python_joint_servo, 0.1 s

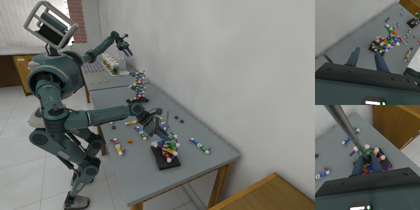R joints 70 70 -74 91 -128 50 45, 602 -465 913, 70 -16 -69, -23 -97 0, 24. L joints 60 75 -20 92 -77 89 -22, 479 412 1132, 55 -46 -70, -64 -77 0, 44. Torso joints 336. Base. Camera 412 -1098 1429, 19 87 -46, 98 -20 4
right.servo_j([1.219, 1.225, -1.290, 1.588, -2.226, 0.881, 0.788])
right.gripper.move(0.024)
left.servo_j([1.046, 1.309, -0.352, 1.609, -1.340, 1.552, -0.392])
left.gripper.move(0.044)
torso.move(0.336)
base.move(0.000, 0.000, 0.000)

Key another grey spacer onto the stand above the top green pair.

right.servo_j([1.218, 1.223, -1.289, 1.589, -2.235, 0.888, 0.801])
right.gripper.move(0.044)
